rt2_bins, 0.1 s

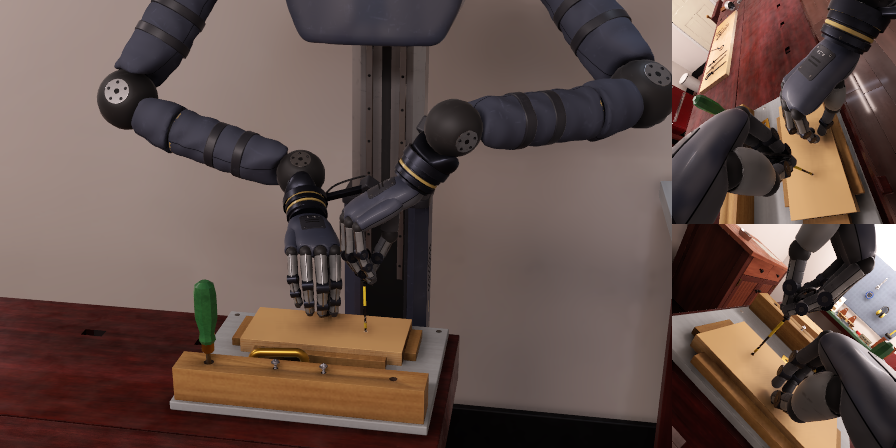R 430 -1 38, 36 14 -92, 87 32 38, 1, tips 14 39 124, 21 55 125, 4 55 125, -12 56 122, -27 58 110. L 454 63 111, 0 1 -100, -24 97 1, 0, tips 14 -48 121, 20 -51 124, 4 -48 124, -13 -48 122, -28 -49 109. Base. Camera 1688 273 652, -91 -19 -36, -20 98 -1

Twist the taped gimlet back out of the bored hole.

0 128 128 128 128 128 128 214 128 128 128 128 128 128 128 128 128 128 128 128 128 128 128 127 127 128 127 128 164 255 128 128 128 128 128 128 128 128 128 128 128 128 128 128 128 128 128 128
